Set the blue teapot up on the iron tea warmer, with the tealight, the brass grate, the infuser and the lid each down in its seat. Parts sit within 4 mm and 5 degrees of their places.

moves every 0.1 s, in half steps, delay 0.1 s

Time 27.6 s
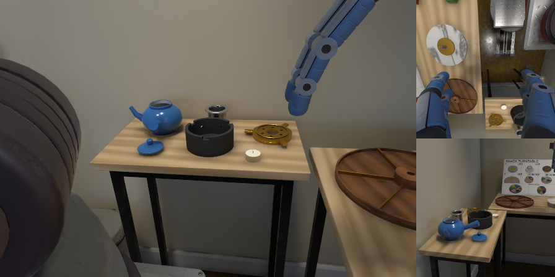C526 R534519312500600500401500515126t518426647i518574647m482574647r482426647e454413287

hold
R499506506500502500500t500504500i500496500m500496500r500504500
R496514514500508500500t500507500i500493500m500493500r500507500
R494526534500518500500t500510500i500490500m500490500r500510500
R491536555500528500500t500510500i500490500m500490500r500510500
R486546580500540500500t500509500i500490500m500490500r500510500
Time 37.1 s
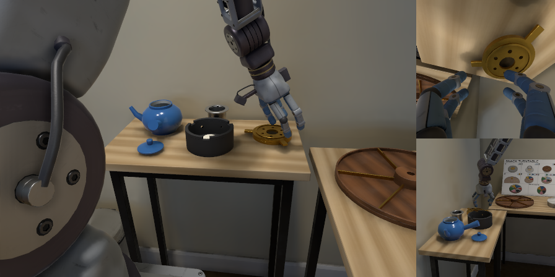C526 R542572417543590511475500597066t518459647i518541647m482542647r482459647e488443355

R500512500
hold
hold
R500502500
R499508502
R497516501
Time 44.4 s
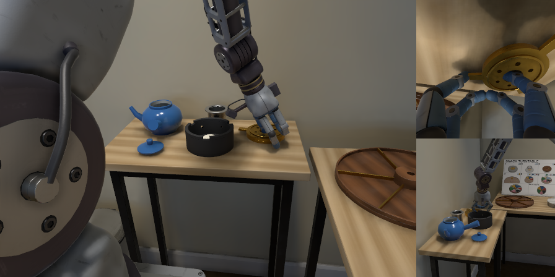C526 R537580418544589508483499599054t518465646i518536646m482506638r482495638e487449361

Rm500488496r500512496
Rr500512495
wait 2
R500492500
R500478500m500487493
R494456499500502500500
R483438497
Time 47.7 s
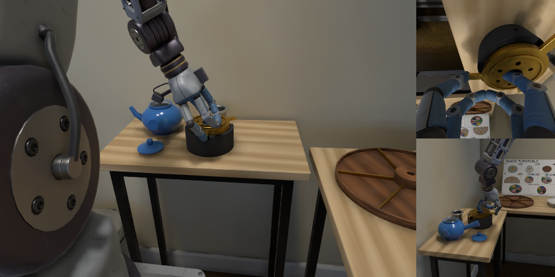C526 R494566404546589497514497599054t518466646i518536647m482506640r482495640e460434351

R498508499
R498510499
R500508500
R500506500
R500502500
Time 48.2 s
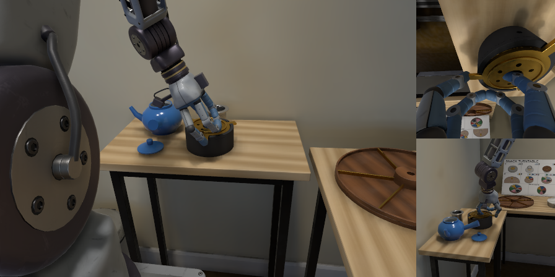C526 R494569404546589497514497599054t518466646i518536647m482506640r482495640e461435353

R500502500501500498500
hold
hold
hold
R500500500500500500500t500519495i500471492m500492496r500508496
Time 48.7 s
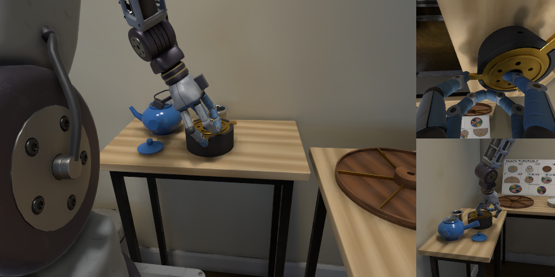C526 R494569404547588497514496599054t518466646i518536647m482506640r482495640e460436354

R500502500t500503500i500495500m500499500r500501500
Rt500499500i500501500m500501500r500499500
hold
Rt500500499
Rt500499500i500500499m500501500r500499500
Rt500497500i500503500m500503500r500497500
Rt500492501i500508500m500515504r500485504
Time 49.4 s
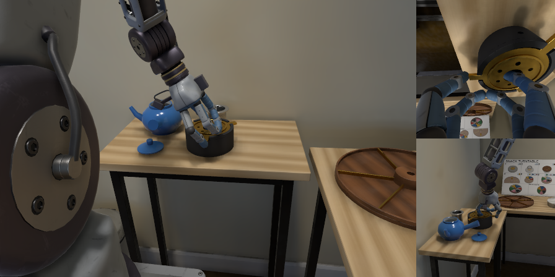C526 R494570404547588497514497599060t518463646i518539647m482508640r482493640e460436354

Rt500490500i500510500m500525505r500475505
R500498500t501499500i500501500m500520505r500479505
R500488500t501500500i500500499m500517503r500482503
R496474502499498502500t500498500i500502500m500513502r500486502
R489462512500492504500t500492500i500507500m500514501r500486501
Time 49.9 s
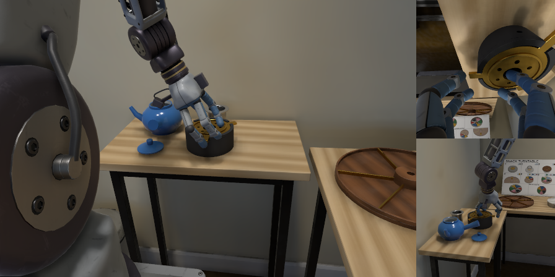C526 R494568404546589497513497599071t519457647i518544646m482533646r482467646e460435353

R478456526499482509500t500490500i500510500m500514500r500487500
R461460547500468516500t500489500i500511500m500513500r500487500
R444466565499456522500t500489500i500512500m500512500r500488500
R432474576494446527500t500488500i500512500m500512500r500488500
R427480585493442528500t500491500i500512500m500512500r500488500
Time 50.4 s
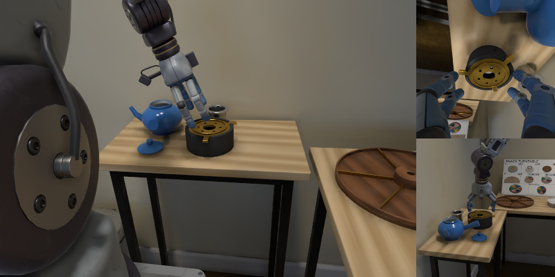C526 R483558416534594507486498599102t518442647i518559647m482552647r482448647e459431347

R425490589490440529500t500491501i500512500m500512500r500488500
R426496587487440527500t500492501i500509500m500512500r500488500
R432502581486446524500m500512500r500489500
R441506570486454520500t500494499r500492500
R454510555489462515500t500497499
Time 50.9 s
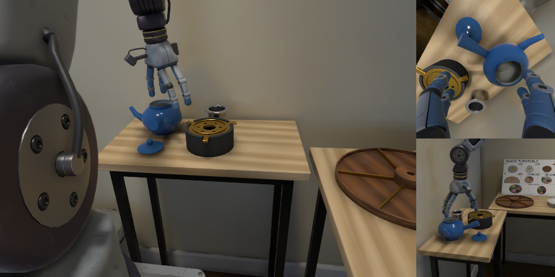C526 R464556438507600506439500579126t518428648i518574647m482572647r482429647e457438356

R464512542491470511500m500501500
R478512526493482508500
R488512514498490503500
R495506504499496502500
R499502502
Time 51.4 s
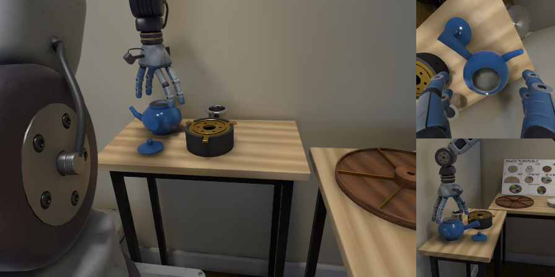C526 R457559446500600500424500566126t518426647i518574647m482574647r482426647e456447366

hold
hold
R502508501501500498500
R503520502
R502538501
R502548501
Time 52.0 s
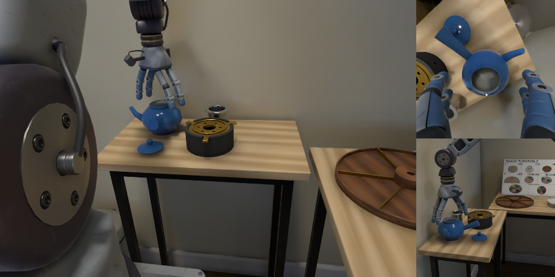C526 R457561446500600500425500566126t518426647i518574647m482574647r482426647e456448367

R500550500
R500544500
R500536500503502499500
R500528500t500502500i500498500m500498500r500501500
R498518499500500500500t500505500i500495500m500495500r500505500
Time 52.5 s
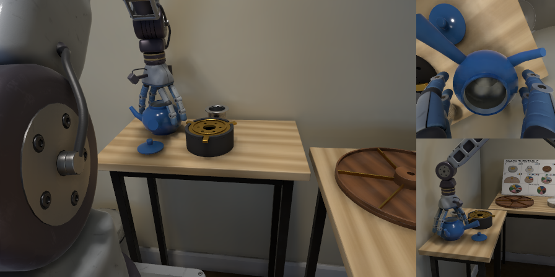C526 R457573446501600501425500566126t518426647i518574647m482574647r482426647e456453371

R500510500t500509500i500491500m500492500r500508500
R500504500t500510499i500490499m500490499r500510499
Rt500510499i500489499m500490499r500510499
Rt500508500i500502500m500499500r500502500
Rt500501502i500491502m500492502r500509502
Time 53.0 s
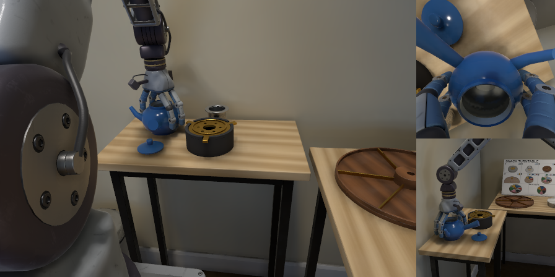C526 R457576446501600501425500566112t518436646i518565646m482564646r482435646e456454372

Rt500513504i500472504m500473504r500526504
Rt500524503i500452500m500454500r500543500
R500498500t500529502i500451499m500453499r500547499
R500488500i500453499
R503474499m500456499
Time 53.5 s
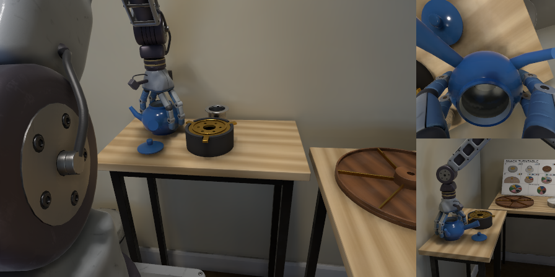C526 R457576446500600501425500566109t519437647i518562647m482561647r482437647e456454372

R512452491i500455498
R524432482500502500500
R545426462499504502500
R567434444497506501500
R582450434497508501500
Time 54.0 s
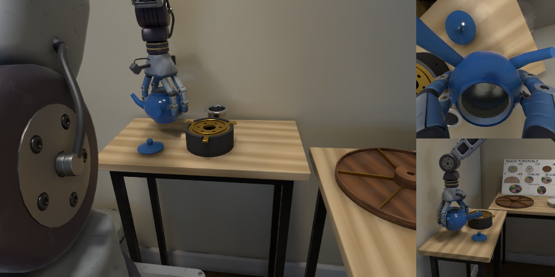C526 R462563442500600501426499567109t519437648i518562647m482561647r482437647e459446365

R587466430497508501500
R585480429497508501500
R580490433497508501500
R567500444497506501500
R553506457497504501500
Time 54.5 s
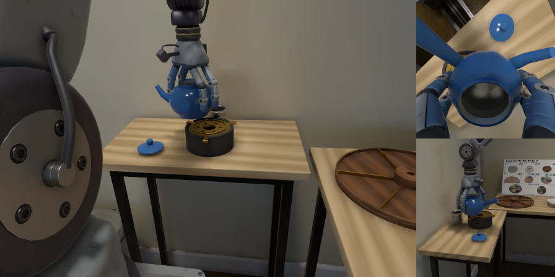C526 R484555424499600500431500572109t519437648i518562647m482561647r482437647e469435351

R532508472
R518510485498502499500
R508506493
hold
hold
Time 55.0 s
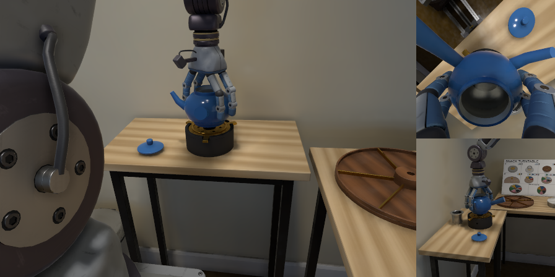C526 R493558417499600499433500574109t519437648i518562647m482561647r482437647e473434349

hold
R497502501500502500500
R497508501
R497514501
R500514500
R500510500
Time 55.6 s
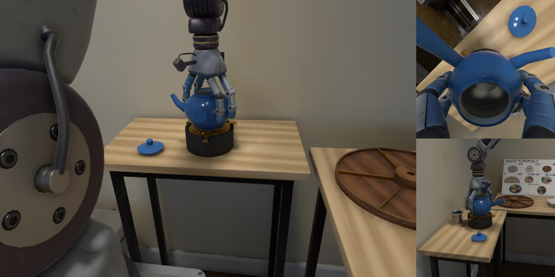C526 R492560417499600499433500575109t519437648i518562647m482561647r482437647e473435350

R500506500t499521502i500466501m500467501r500537501
R500504500t500507501i500488502m500489502r500512502
R500502500t500499500i500500501m500500501r500500501
Ri500501500m500501500r500499500
hold
Rt500500501i500500501m500500501r500500501
Rt500498501i500502501m500502501r500498501
Rt500493499i500506500m500506500r500494500
R500498500t500492499i500508500m500509500r500493500
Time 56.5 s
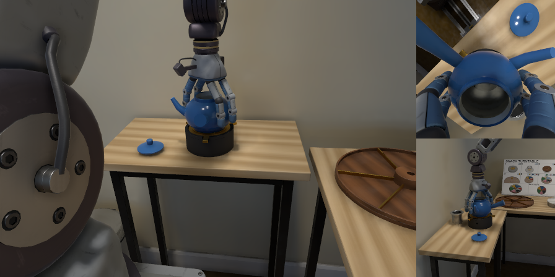C526 R492562417499600499433500575117t519433648i518566648m482565648r482433647e474436351

R500486500i500506499m500507499
R500468500t500506500i500498499m500498499r500503500
R500446504t499511500i500492499m500491499r500509500
R503432515500498500500t499512499i500489499m500490499r500511499
R508434542500494500500t500509499i500489499m500490499r500510499
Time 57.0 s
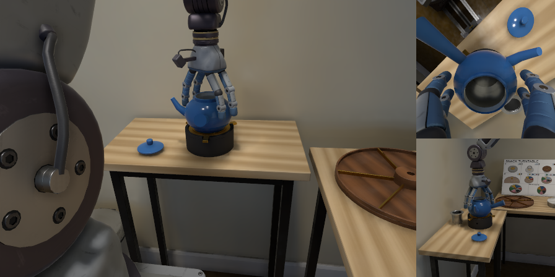C526 R492555417499600499433500575120t519433647i518569647m482568647r482431647e473433348

R513452570500490500500t500507500i500489500m500490500r500510500
R517486593501486498500t500505500i500489500m500489500r500510500
R521518603503484499500t500504500i500489500m500489500r500511500
R519552594503486499500t500505500i500489500m500489500r500512500
R513572573503488499500t500507500i500494500m500495500r500505500
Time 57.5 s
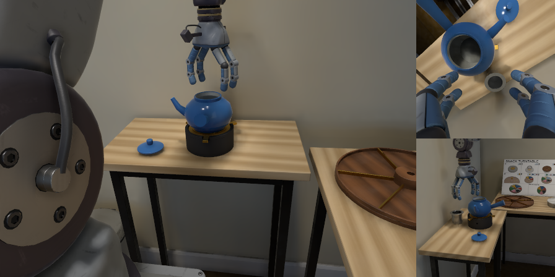C526 R496547436500600499426500568092t518444647i518552646m482552647r482447647e474440357

R507576543t500508500i500495500m500495500r500505500
R504566521503496499500t500508500r500503500
R502546508t500501500i500490500m500490500r500510500
R501528503t500497500i500499500m500499500r500501500
Rt500499500r500499500
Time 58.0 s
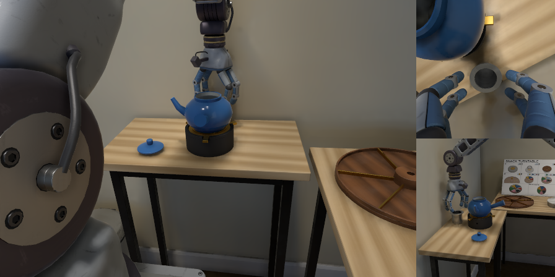C526 R499564448500600500422500563073t518454647i518543646m482544646r482456647e477454369

Rt500504500r500497500
hold
Rt500503500
R500502500
R500508500
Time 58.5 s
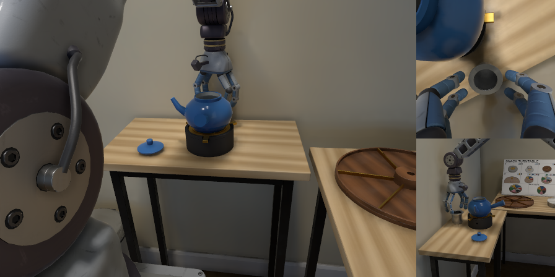C526 R499565448500600501422500563071t518456647i518543646m482544646r482456647e477454369

R500514500
R502518501
R502518501t500502500i500497500m500497500r500502500
R500512500t500506500i500495500m500495500r500505500
R498506499t500505500i500495500m500495500
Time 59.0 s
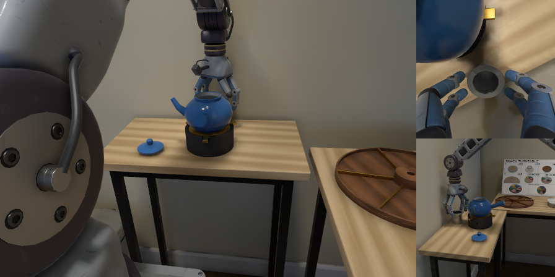C526 R499569448500600501422500563071t518456647i518543646m482544646r482456647e478456371

Rt500505500i500495500m500495500r500505500
R500502500t500505500i500495500m500495500r500505500
Rt500505500i500500501m500495500r500501500
Rt500502500i500496500r500504500
Rt500504499i500492499m500493499r500508499
Ri500491499
R500496500i500493499r500507499
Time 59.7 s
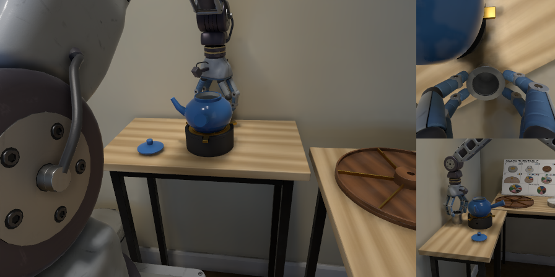C526 R499569448500600501422500563060t518462647i518538647m482538647r482461647e478456371

R500484500
R500464500
R500436500
R500410500
R499388497
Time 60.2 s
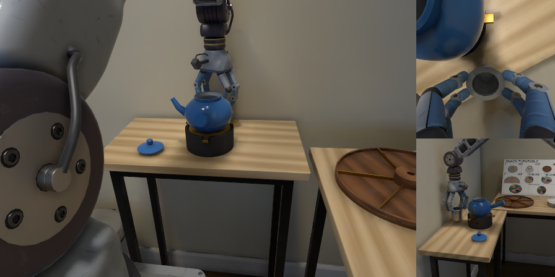C526 R499562448500600501422500563060t518462646i518538646m482538646r482461647e477453368

R497382485
R492390458
R486408429
R481434406
R481462397
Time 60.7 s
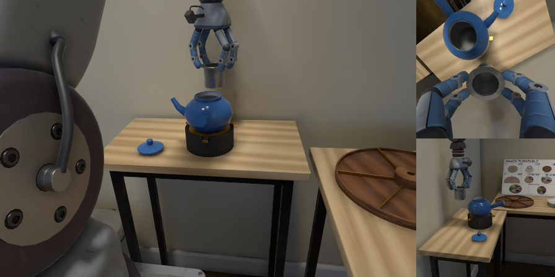C526 R497534439500600501422500563060t518462646i518538646m482538646r482461647e473438354

R483486407
R487502427
R491512456
R495514476
hold
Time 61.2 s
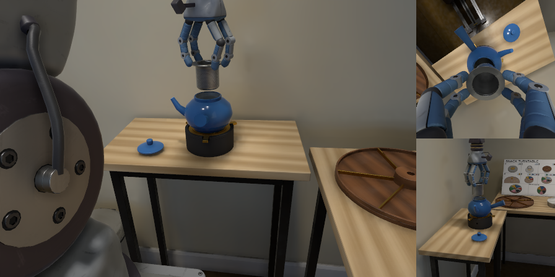C526 R493530418500600501422500563060t518462646i518538646m482538646r482461647e469426336

R501502498
hold
hold
R498506499
R498512499
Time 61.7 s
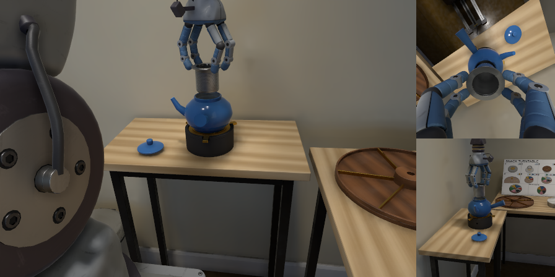C526 R493531417500600501422500563060t518462646i518538646m482538646r482461647e469425336

R498524499
R500534500
R500542500
R500544500
R500542500
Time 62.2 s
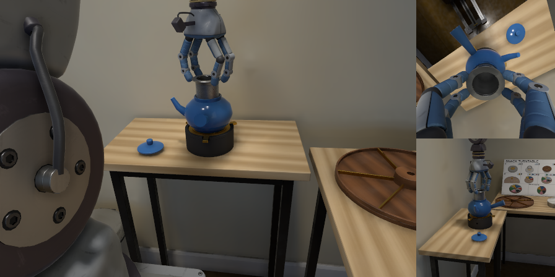C526 R492539417500600501422500563060t518462646i518538646m482538646r482461647e470427339

R500536500
R500528500
R500520500
R500512500
R500510500t500503500i500495500m500495500r500505500
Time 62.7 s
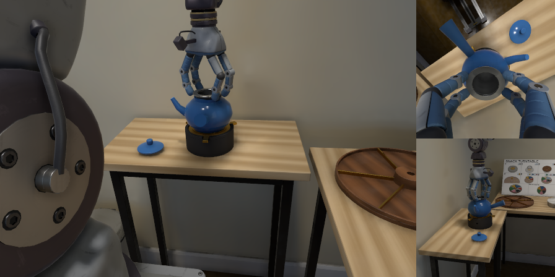C526 R492547417500600501422500563060t518462646i518538646m482538646r482461647e471430343

Rt500501500i500498500m500498500r500502500
R500504500t500499500i500501500m500501500r500499500
hold
Rt500499500i500501500m500501500r500499500
Rt500499500i500501500m500501500r500499500
Rt500497500i500503500m500503500r500497500
Rt500496500i500504500m500504500r500496500
R498498499t500499500i500501500m500501500r500499500
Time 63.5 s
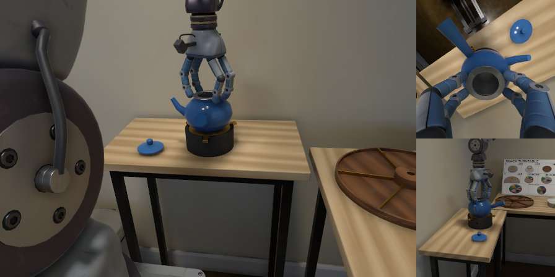C526 R492549417500600501422500563064t518460647i518540647m482540647r482459647e471430344

R498486499t500499500i500502500m500502500r500499500
R494474499i500501500m500501500
R470466499t500499500
R439466497
R406484494
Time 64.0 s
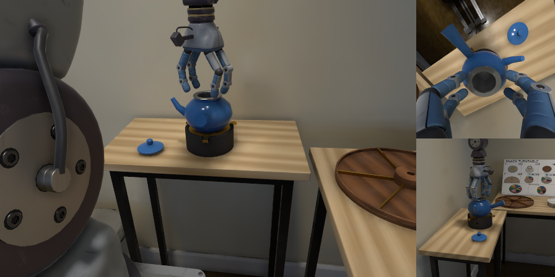C526 R490544416500600501422500563069t518458647i518543647m482543647r482457647e469428341

R388508493
R386540494
R395562494
R415586495
R438596496499500502500
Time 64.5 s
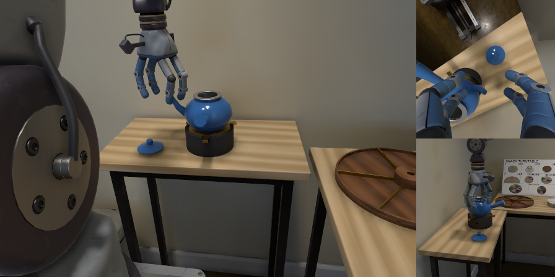C526 R462549415501600501422500563070t518457647i518543647m482543647r482457647e458427342

R463592497
R480576498
R493554500
R497534501
R500514500
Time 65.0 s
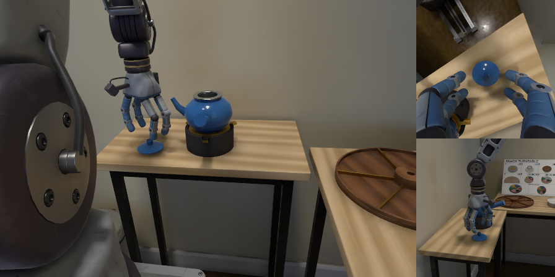C526 R453571414500600500422500563070t518457647i518543647m482543647r482457647e454436354

hold
R500500500
hold
R500502500
R500508500
R502516501
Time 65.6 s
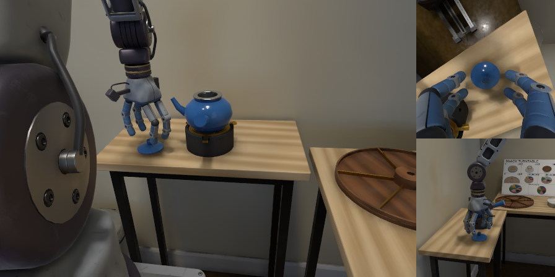C526 R452573414500600500422500563070t518457647i518543647m482543647r482457647e454437355

R502526501
R500534500
R498534499
R500526500t500502500i500498500m500498500r500502500
R500516500t500505500i500495500m500495500r500505500
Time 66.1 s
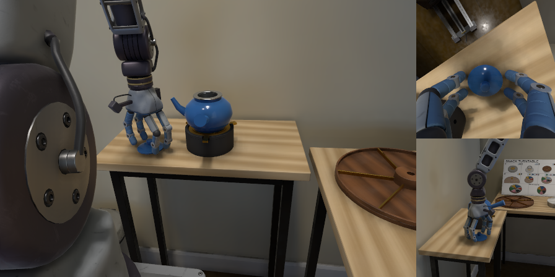C526 R453580414500600500422500563070t518457647i518543647m482543647r482457647e454441360

R500510500t500509500i500491500m500491500r500509500
Rt500502500i500494500m500494500r500506500
Rt500503499i500495499m500495499r500505499
Rt500506499i500491499m500490499r500510499
Rt500510499i500488498m500487498r500513498
Ri500488498
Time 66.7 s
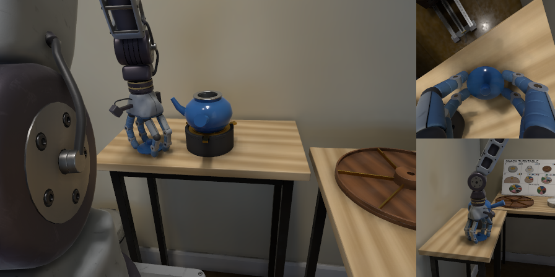C526 R453582414500600500422500563057t519463646i518536646m482537646r482463647e454442361

Rt500508499
R500498500
R500488500
R500472500
R500444500
R500416500
R502392501
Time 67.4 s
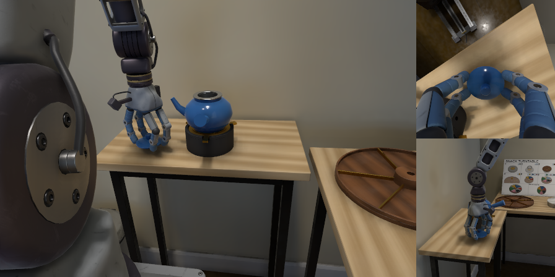C526 R453576414500600500422500563056t519464646i518536646m482537646r482463647e454438357

R508382502
R530382504
R555392504
R583414504
R603438506
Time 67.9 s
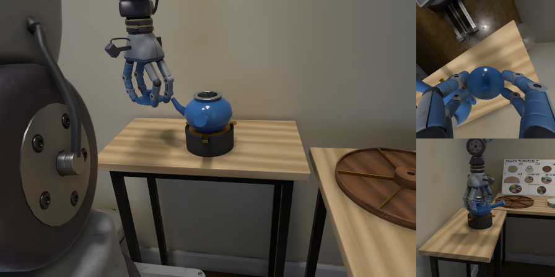C526 R459546415500600501422500563056t519464646i518536646m482537646r482463647e457426340

R614466506
R613488508
R596510505
R571524504
R542526504
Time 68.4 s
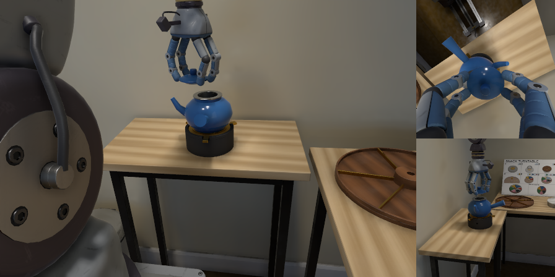C526 R487538416499600500422500563056t519464646i518536646m482537646r482463647e468426339

R518522501
R505512499
hold
hold
hold
